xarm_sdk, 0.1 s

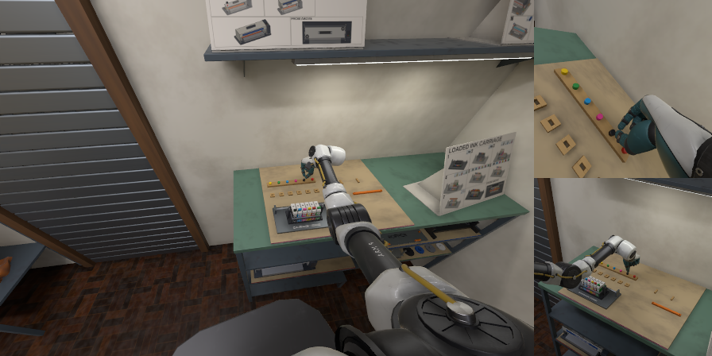R 642 -418 54, 4 1 -100, 98 17 4, 0, tips 15 39 122, 16 56 124, 6 43 74, -10 40 65, -21 39 59. Base. Camera 77 -30 665, 69 -22 -69, -31 -95 0
arm.set_servo_cartesian([641.6, -418.2, 53.6, 177.6, -0.1, 99.9])
arm.set_gripper_position(0)
arm.move_thumb(15.5, 39.2, 122.5)
arm.move_index(16.4, 55.8, 123.7)
arm.move_middle(6.3, 43.2, 73.6)
arm.move_ring(-10.0, 40.1, 65.1)
arm.move_little(-21.4, 39.0, 58.6)
base.move(0.0, 0.0, 0.0)

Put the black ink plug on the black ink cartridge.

arm.set_servo_cartesian([640.9, -417.6, 49.4, 177.6, -0.1, 99.9])
arm.set_gripper_position(75)
arm.move_thumb(14.7, 29.7, 124.7)
arm.move_index(14.7, 63.6, 125.9)
arm.move_middle(6.3, 43.3, 74.8)
arm.move_ring(-10.0, 40.3, 66.5)
arm.move_little(-21.1, 39.1, 59.6)
